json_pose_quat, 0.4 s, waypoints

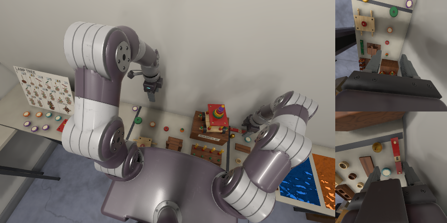R 469 -377 77, -1 1 -100, 100 0 -1, 66. L 402 189 353, 0 0 -100, 100 0 0, 53. Base. Camera 8 15 914, 49 13 -86, 25 -97 0
{"right": {"position": [0.469, -0.377, 0.077], "rotation": [0.007, -0.706, -0.708, 0.002], "gripper": 0.066}, "left": {"position": [0.402, 0.189, 0.353], "rotation": [0.000, 0.706, 0.708, 0.000], "gripper": 0.053}, "base": [0.000, 0.000, 0.000]}

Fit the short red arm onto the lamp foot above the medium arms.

{"right": {"position": [0.472, -0.378, 0.015], "rotation": [0.002, -0.702, -0.713, 0.000]}}
